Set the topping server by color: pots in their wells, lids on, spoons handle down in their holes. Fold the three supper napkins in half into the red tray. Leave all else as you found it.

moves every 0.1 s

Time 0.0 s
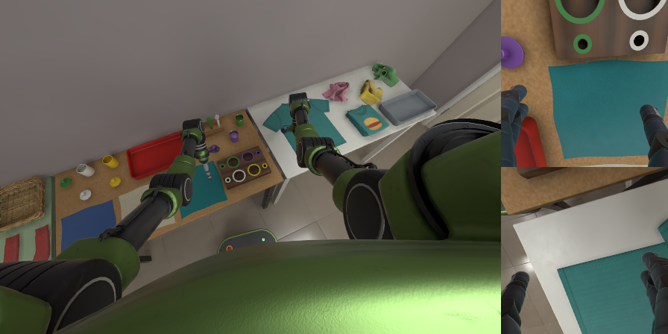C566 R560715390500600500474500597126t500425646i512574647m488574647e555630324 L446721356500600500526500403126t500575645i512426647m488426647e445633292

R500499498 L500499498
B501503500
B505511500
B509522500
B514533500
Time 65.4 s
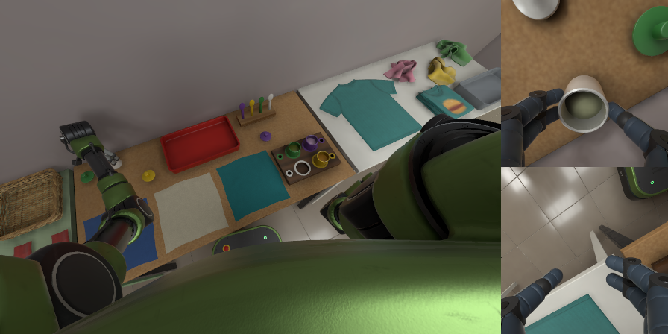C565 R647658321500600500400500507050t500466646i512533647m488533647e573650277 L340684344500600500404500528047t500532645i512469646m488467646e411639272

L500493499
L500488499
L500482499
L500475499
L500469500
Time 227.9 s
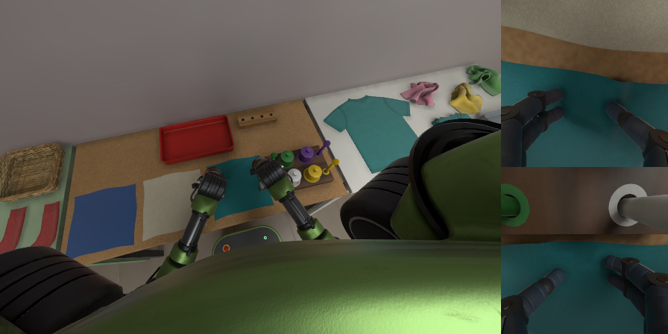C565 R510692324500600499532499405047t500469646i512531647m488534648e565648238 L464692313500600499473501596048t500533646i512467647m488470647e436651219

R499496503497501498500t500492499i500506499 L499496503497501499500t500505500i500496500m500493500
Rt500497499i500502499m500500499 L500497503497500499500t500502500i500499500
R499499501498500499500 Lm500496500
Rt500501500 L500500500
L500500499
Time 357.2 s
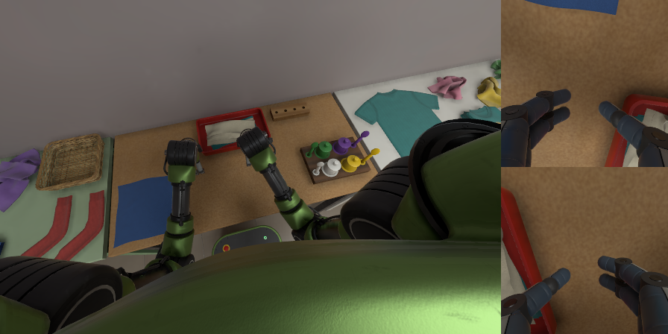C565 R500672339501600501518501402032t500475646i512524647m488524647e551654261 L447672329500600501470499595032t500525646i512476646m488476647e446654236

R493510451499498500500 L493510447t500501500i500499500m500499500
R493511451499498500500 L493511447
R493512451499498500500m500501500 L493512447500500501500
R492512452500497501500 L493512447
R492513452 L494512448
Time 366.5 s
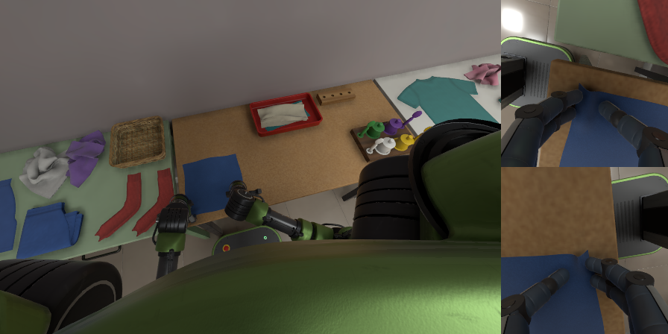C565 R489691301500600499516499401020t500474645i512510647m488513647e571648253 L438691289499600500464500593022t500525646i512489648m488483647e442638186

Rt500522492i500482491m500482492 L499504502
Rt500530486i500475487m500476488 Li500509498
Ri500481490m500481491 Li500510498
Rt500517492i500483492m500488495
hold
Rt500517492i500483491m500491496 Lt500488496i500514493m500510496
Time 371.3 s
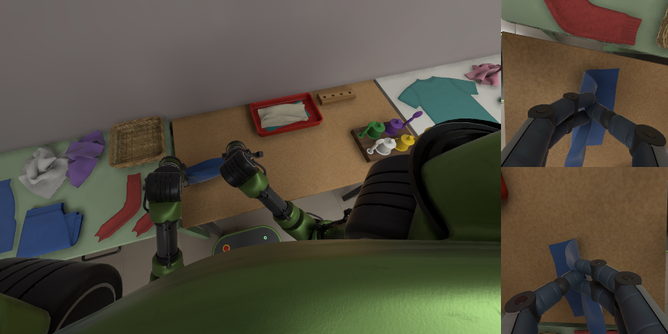C565 R489657327497598519513519403000t500490642i512497645m488494642e554651259 L438657314494598518467481592000t500511641i512503644m488500642e442649213

R508473529507501501500 L509472529507500502500
R509474528508501501500 L510473529507501502500
R510473528508501501500 L511473529507501503500
R511474528508502501500 L511473529507501503500
R511474529507502501500 L511473529507500502500
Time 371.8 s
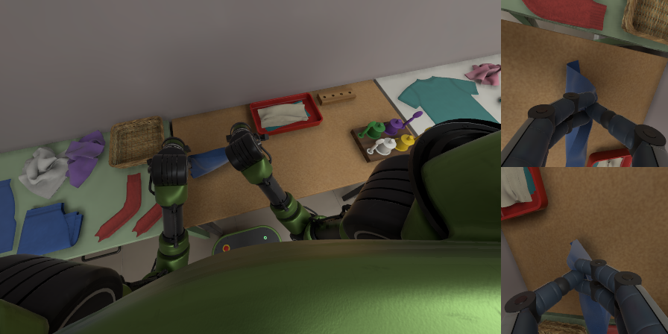C565 R493644341496595530511530405000t500490642i512498645m488494642e548651263 L442645328490595529469470590000t500511641i512503644m488500642e443651228

R512475529507501500500m500487492 L512475529506500502500
R512476530506501500500 L512476530506501502500
R513477530506501500500 L513477530506501502500
R514478531505501501500 L514478531505501502500
R515480531505501501500 L515479531505501501500
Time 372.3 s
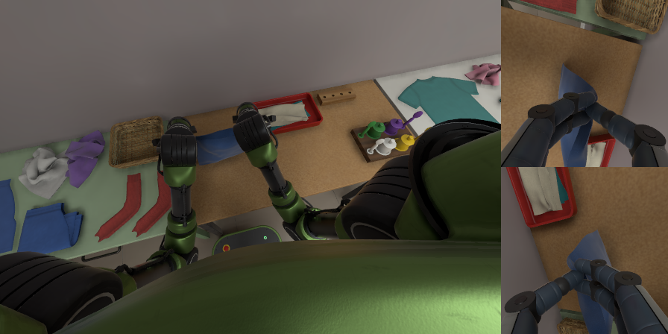C565 R499635354496593538510538408000t500490642i512497645m488494642e543650269 L448635341488592536470462588000t500511641i512503644m488500642e446650244

R515481532505501501500 L516480532504501501500
R515483530504501500500 L515482531504501501500
R514484528503501500500 L514484528
R513486524503501500500 L513486525503501501500
R511488521 L511488521
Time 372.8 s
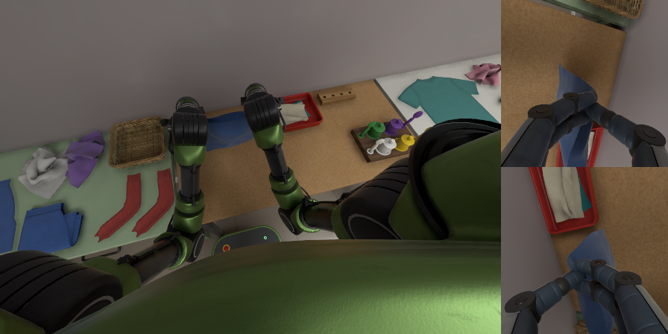C565 R504628367496591542508542410000t500490642i512497645m488494642e539649278 L454628354487591540472458586000t500511641i512503645m488500642e450648258

R509490516502500500500 L509490517
R507492513502500500500 L507492513502500500500
R505494509 L505494509
R503496506 L503496505
hold
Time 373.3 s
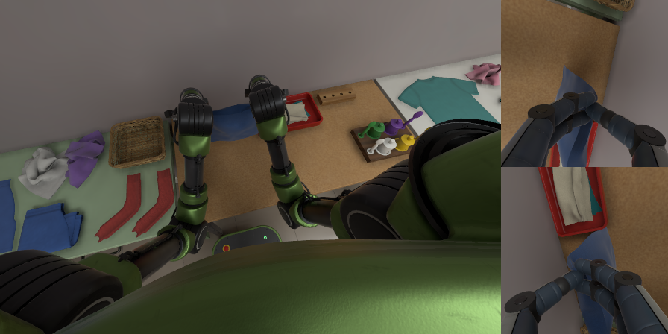C565 R507625372496590544508544410000t500490642i512498645m488494642e538648282 L456625359487590542472456585000t500511641i512503645m488500642e452646263

L501499500
hold
hold
hold
hold
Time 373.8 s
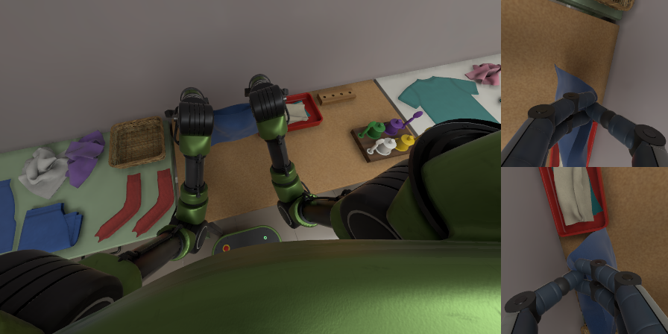C565 R507625372496590544508544411000t500490642i512498645m488494642e538648282 L457625359487590542472456585000t500511641i512503645m488500642e453646264

hold
R500499498
hold
hold
hold
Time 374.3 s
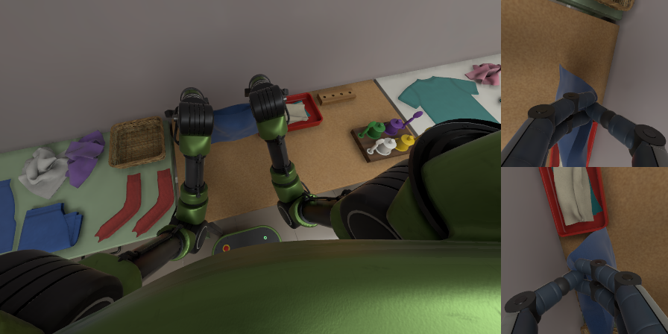C565 R507625372496590544508544411000t500490642i512498645m488494642e538648282 L457625359487590542472456585000t500511641i512503645m488500642e453646264

hold
hold
B500499500
B501494500
B502484500
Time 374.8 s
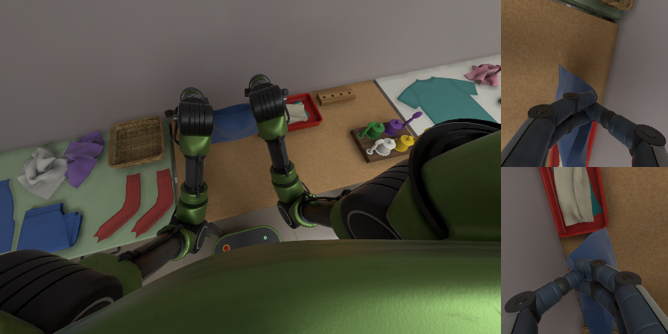C565 R508625372496590544508544411000t500490642i512498645m488494642e539648282 L457625360487590542472456585000t500511641i512503645m488500642e453646264

B503472500
B504460500
B505451500
B505444500
B506439500
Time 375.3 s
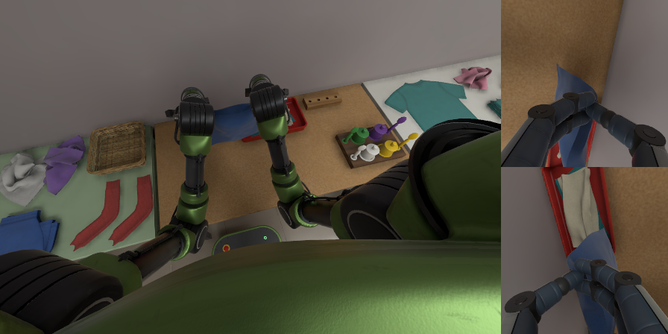C565 R508626371496590544508544411000t500490642i512497645m488494642e537648279 L458626358487590542472456585000t500511641i512503645m488500642e451646261

B507436500
B507436500
B506437499
B506441499
B505447500
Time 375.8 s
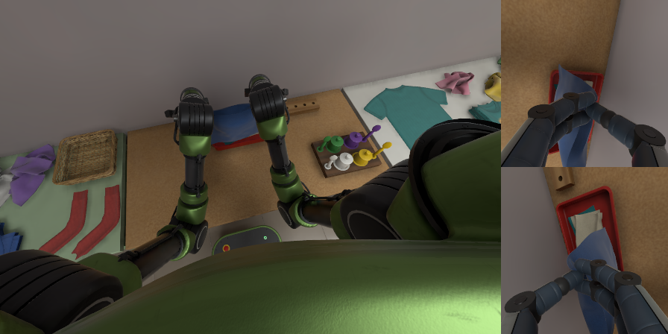C565 R507624373495590544509544411000t500490642i512498645m488494642e537647282 L457624360486590542471456585000t500511641i512503645m488500642e451645262

B504456500
B503466500
B503477500
B501488500
hold
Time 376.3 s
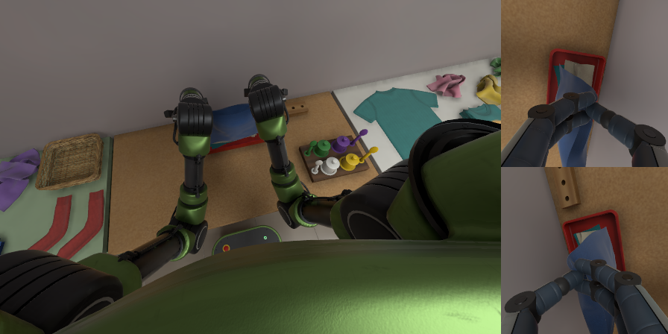C565 R509627374495590543510544411000t500490642i512498645m488494642e541649284 L459627360486590542471456585000t500511641i512503645m488500642e456648264

L498499498
hold
hold
hold
hold
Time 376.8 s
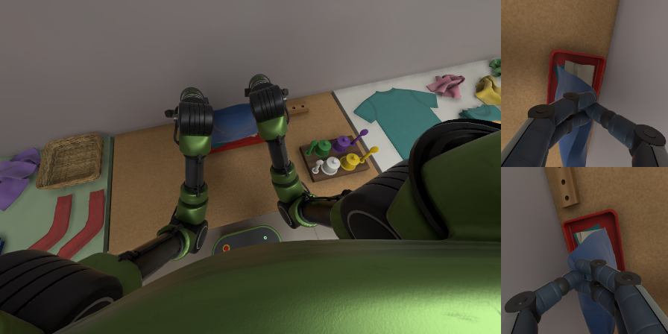C565 R510627374495590544510544411000t500490642i512498645m488494642e543649284 L460627360486590542471456585000t500511641i512503645m488500642e457647265

hold
hold
hold
hold
hold
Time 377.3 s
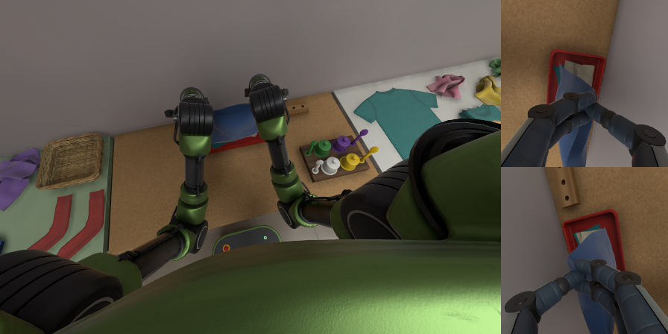C565 R510627374495590544510544411000t500490642i512498645m488494642e543649284 L460627360486590542471456585000t500511641i512503645m488500642e457647265

hold
hold
hold
hold
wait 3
R500500499 L500500499
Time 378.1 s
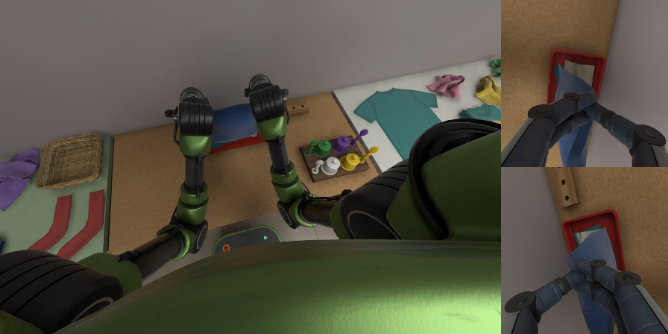C565 R510627374495590544510544411000t500490642i512498645m488494642e543649284 L460627360486590542471456585000t500511641i512503645m488500642e457647264

R500502499 L500502499
R500505500499500500500 L500505499499500500500
R500508500 L499508500
R499511501498500500500 L499511501498500499500
R499514501498500500500 L499514501498500499500
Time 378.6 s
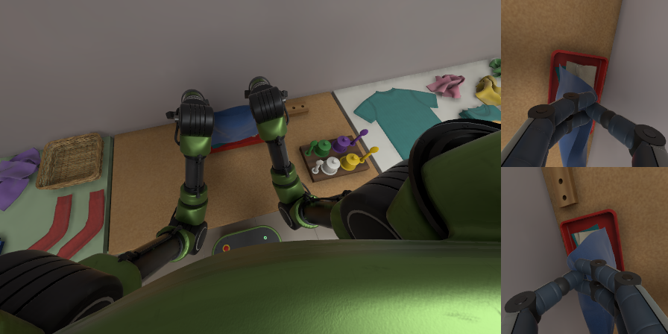C565 R510630374495591542510542410000t500490642i512498645m488494642e544650284 L459630361486591540470457586000t500511641i512503645m488500642e457648264

R499518502497500500500 L499517502498500499500
R499520504497500499500 L499520504497500499500
R499519508497500499500 L498520508497500499500
R497517513497500500500 L496517513497500499500
R496514517497500500500 L495513517497500499500
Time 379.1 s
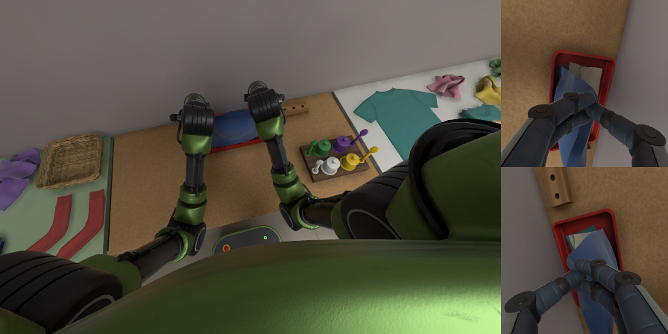C565 R509638377496592538510538408000t500490642i512498645m488494642e544650283 L459638364487592537470461587000t500511641i512503644m488500642e456648263

R495511520 L495511520
R495509521498500500500 L495509521498500499500
R495508521498500500500 L495508521498500499500
R495508521497500500500 L495508521498500499500
R495509521 L495508521498500499500
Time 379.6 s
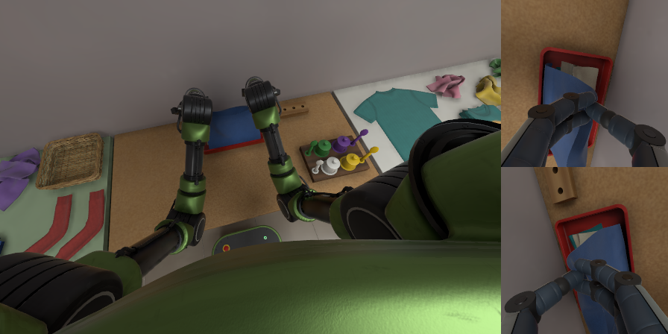C565 R507643387496594534510534407000t500490642i512498645m488494642e542648289 L456643373489594533469466589000t500511641i512503644m488500642e456646269

R495509521497500500500 L495509521498500500500
R495510521 L495509521498500500500
R496510521497500500500 L496510521497500499500
R496511520 L496511520
R496511520497500499500 L495511520498500499500
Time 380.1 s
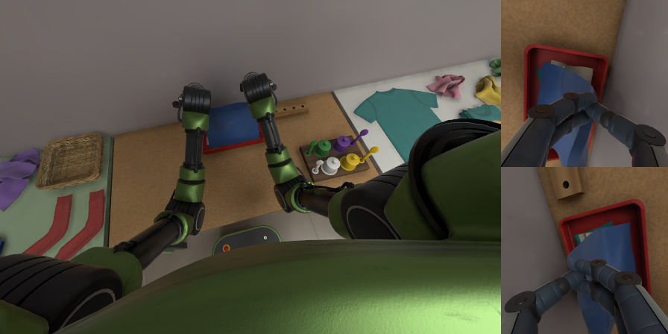C565 R505648396496595530510530405000t500490642i512498645m488494642e540646295 L454648383490595529469470590000t500511641i512503644m488500642e455643276

R495511520 L495511520498500499500
R495511520497500500500 L495511520497500499500
R496511520498500500500 L496512520
R496512519497500500500 L496512519498500499500
R496513519 L496513518498500499500
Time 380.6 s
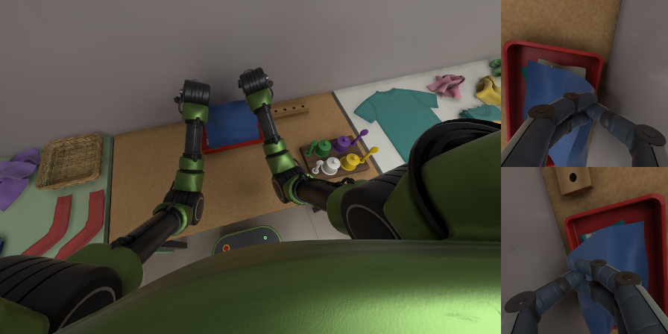C565 R503653405497597526511526404000t500490642i512498645m488494642e538642302 L452653391491596525468474591000t500511641i512503644m488500642e455639282

R496514518498500500500 L496514518498500499500
R497515517498500500500 L497516517498500499500
R497517515498500500500 L497517515498500499500
R498519513498500500500 L497518513498500499500
R499520508498500500500 L498520508498500499500
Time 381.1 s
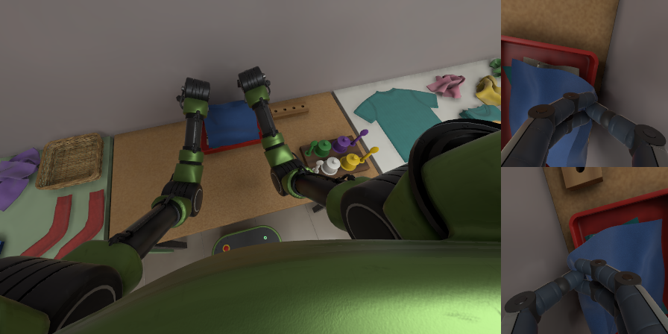C565 R501660412497597523511523403000t500490642i512498645m488494642e537639307 L451660398492597522468477592000t500511641i512503644m488500642e454636287

R500521503498500500500 L500522503498500499500
R502520495497500499500 L502520495497500499500
R504517488495500499500 L504517488496500499500
R505513482494500499500 L505512482495500498500
R506509479493500500500 L506509479494500498500
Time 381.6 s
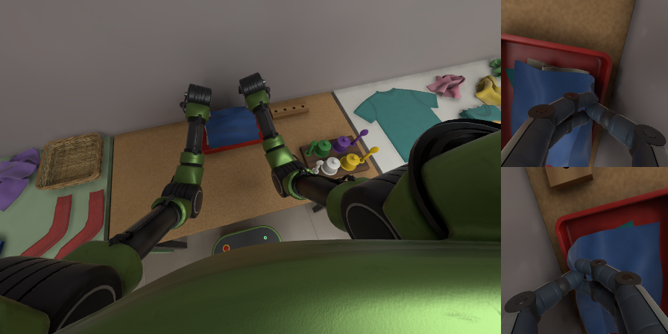C565 R503669409498599516511516402000t500490642i512498645m488494642e537640306 L452668395494599516468483593000t500511642i512503644m488500642e454637286

R506508478493500499500 L506508478493500498500
R506509478494500499500 L506509478493500498500
R506511479494500499500 L505511478494500498500
R505512479494500500500 L505512479495500498500
R505512480494501500500 L505512480495500498500
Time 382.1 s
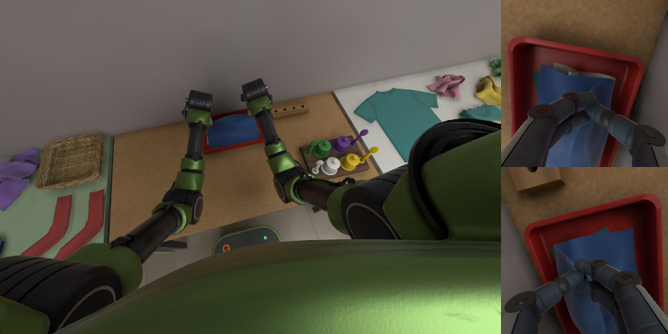C565 R505673401499600508511508401000t500490642i512497645m488494642e539643302 L454672387497600508467492594000t500511642i512503644m488500642e454639282

R505513481495501499500 L505513481495500498500
R504513484496500499500 L504513483495500499500
R503512486496500499500 L503512486496500499500
R503511488 L503510488497500499500
R502508490497500500500 L502509490498500499500
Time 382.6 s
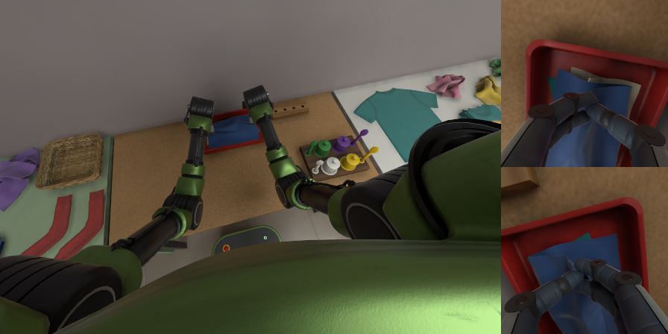C565 R507679394500600501511501401000t500490642i512497645m488494642e541644298 L456678380499600501467499594000t500511642i512503644m488500642e454641279

R502505493 L502506493
R501503495 L501503496
hold
L500500498
hold
hold
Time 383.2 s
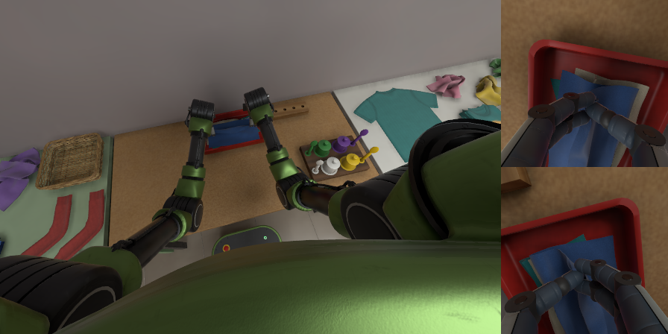C565 R507680392500600500511500401000t500490642i512497645m488494642e541645297 L457680379500600500467500594000t500511642i512503644m488500642e454642277

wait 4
L499499499
hold
hold
L500499498
hold
hold
L500499499
hold
R501500496 L501500497499500500500
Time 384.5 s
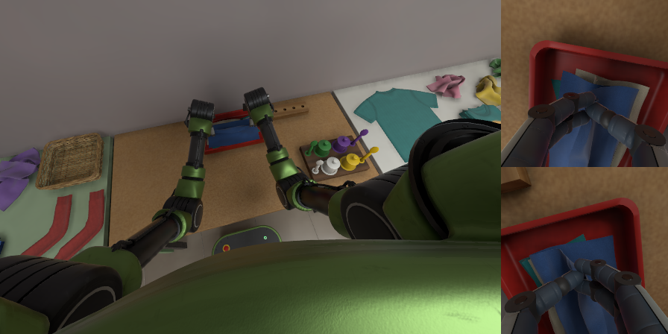C565 R507680392500600500511500401000t500490642i512497645m488494642e541645297 L457680378500600500467500594000t500511642i512503644m488500642e454642277

R502501493 L501501495
R503501490 L502501493
R503501489 L502502491
R503501488 L503502490
R503502487 L502503490
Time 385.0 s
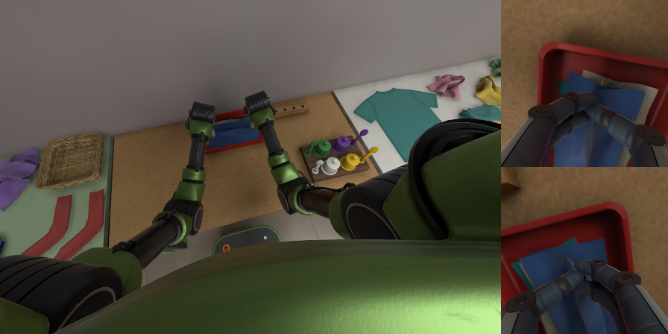C565 R508681388500600500511500401000t500490642i512497645m488494642e542646294 L458681376500600500467500594000t500511642i512503644m488500642e454643275

R503502488 L502502491500500499500
R502501490m500488493 L502502492
R502501492t500514493i500490493m500497497 L502501494t500486494i500509494m500505497
R501500495t500499501i500509500m500514503 L501500495t500500501i500491500m500491502
R501500496t500489504i500518501m500520504 Lt500510503i500478502m500481504
